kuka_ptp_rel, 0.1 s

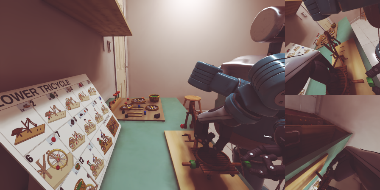R joints 115 -9 -109 105 40 -110 35, 526 9 859, 58 -75 -32, 71 66 -26, 5, tips 15 33 124, 16 63 125, 7 45 65. L joints 102 -1 -65 52 101 -85 -54, 579 -75 892, 0 -1 -100, 29 96 -1, 0, tips 15 -37 124, 16 -57 126, 6 -44 74. Torso joints 137. Base. Camera 923 10 1121, -69 -67 -25, -69 72 -1

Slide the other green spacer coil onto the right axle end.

R: GRIP(0.0)
